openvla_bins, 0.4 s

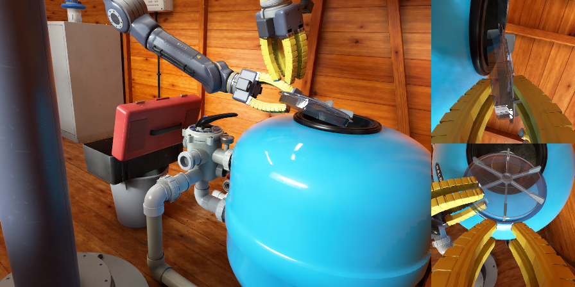R 169 -153 681, 27 84 48, 50 30 -81, 22. L 198 -115 783, 84 35 -41, 33 -93 -13, 26. Camera 804, 5 -95 -32

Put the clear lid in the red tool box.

124 114 120 128 128 128 46 129 113 123 128 128 128 4
